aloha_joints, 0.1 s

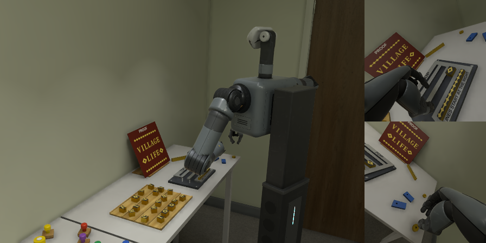R joints 16 91 -63 120 18 -18 60, 458 -313 926, 2 0 -100, 92 40 2, 16, tips 17 31 124, 25 63 125, 6 63 125, -13 41 67. L joints -4 40 -58 123 -20 -68 69, 386 96 886, 4 0 -100, -100 3 -4, 21, tips 17 -21 124, 26 -72 125, 6 -44 73, -13 -40 65. Torso joints 789. Base. Camera -853 1256 1613, 73 -62 -27, -64 -77 2
[-0.072, 0.703, -1.008, 2.141, -0.345, -1.186, 1.208, 0.21, 0.017, -0.021, 0.124, 0.026, -0.072, 0.125, 0.006, -0.044, 0.073, -0.013, -0.040, 0.065, 0.284, 1.595, -1.107, 2.092, 0.308, -0.306, 1.044, 0.16, 0.017, 0.031, 0.124, 0.025, 0.063, 0.125, 0.006, 0.063, 0.125, -0.013, 0.041, 0.067, 0.789, 0.000, 0.000, 0.000]

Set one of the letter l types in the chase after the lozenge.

[-0.129, 0.999, -0.961, 2.249, -0.206, -0.881, 1.063, 0.21, 0.017, -0.021, 0.124, 0.025, -0.072, 0.125, 0.006, -0.044, 0.075, -0.013, -0.040, 0.067, 0.284, 1.594, -1.107, 2.092, 0.308, -0.308, 1.044, 0.16, 0.017, 0.031, 0.124, 0.025, 0.063, 0.125, 0.006, 0.063, 0.125, -0.013, 0.040, 0.066, 0.789, 0.000, 0.000, -0.001]
